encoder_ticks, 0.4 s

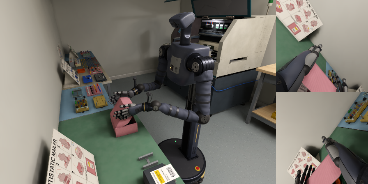R joints 4 14 -31 113 -14 -29 125, 544 -7 1065, 51 86 -2, 84 -51 -18, 29, tips 55 104 74, 27 143 97, 5 153 102, -17 145 97, -36 123 86. L joints 0 16 -21 115 8 -25 106, 545 58 1067, 49 -87 -1, -85 -49 18, 30, tips 55 -104 74, 27 -143 96, 4 -154 102, -17 -145 97, -38 -126 82. Torso joints 814. Base. Camera 730 948 1613, -28 -85 -45, -94 34 -5
2094,2202,1690,3332,1887,1716,3471,29,55,104,74,27,143,97,5,153,102,-17,145,97,-36,123,86,2050,2229,1803,3353,2137,1758,3251,30,55,-104,74,27,-143,96,4,-154,102,-17,-145,97,-38,-126,82,814,0,0,2048

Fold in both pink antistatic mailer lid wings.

2028,2190,1705,3305,1857,1816,3475,30,55,105,75,27,143,97,5,153,102,-17,145,97,-45,122,83,1994,2238,1796,3328,2142,1854,3242,30,56,-104,74,27,-144,96,4,-154,102,-18,-145,98,-45,-117,90,813,0,0,2048
